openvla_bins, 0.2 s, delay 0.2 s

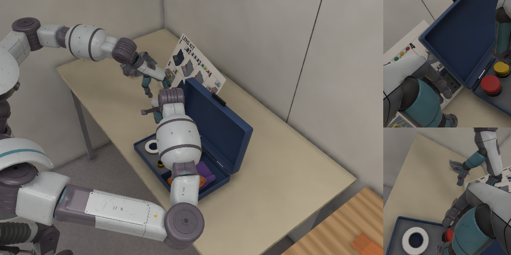R -128 -15 1516, -2 71 71, -27 -69 68, 32, tips 22 31 153, 30 84 154, 6 84 155. L -159 -152 1651, -2 70 71, -99 10 -12, 32, tips 22 -32 153, 30 -85 155, 6 -85 155. Base. Camera 1263, 2 -70 -72

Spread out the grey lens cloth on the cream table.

124 115 142 127 147 147 69 128 128 128 128 128 128 128 128 128 122 111 146 127 110 109 69 128 128 128 128 128 128 128 128 128 128 128 128
